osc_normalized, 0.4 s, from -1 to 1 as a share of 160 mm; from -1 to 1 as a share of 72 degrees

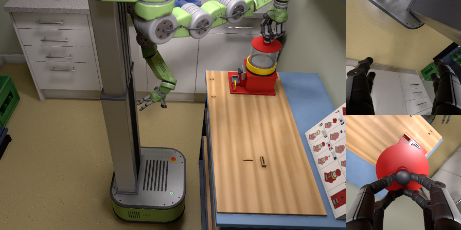R 588 184 1143, -4 0 -100, -62 78 3, 25, tips 18 -21 147, 18 20 146, -18 6 142, -18 -7 142. L -1 258 611, -44 24 -87, -80 -55 25, 126, tips 18 74 147, 18 -74 147, -18 -74 147, -18 74 147. Base. Camera 176 -1183 1939, -2 71 -70, 100 4 1

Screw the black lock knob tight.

[0.010, -0.094, 0.001, -0.001, 0.001, -0.681, 0.84, 0.000, 0.000, 0.000, 0.000, 0.000, 0.000, 0.000, 0.000, 0.000, 0.000, 0.000, 0.000, 0.000, 0.000, 0.000, 0.000, 0.000, 0.000, -1.00, 0.000, 0.000, 0.000, 0.000, 0.000, 0.000, 0.000, 0.000, 0.000, 0.000, 0.000, 0.000, 0.000, 0.000, 0.000]
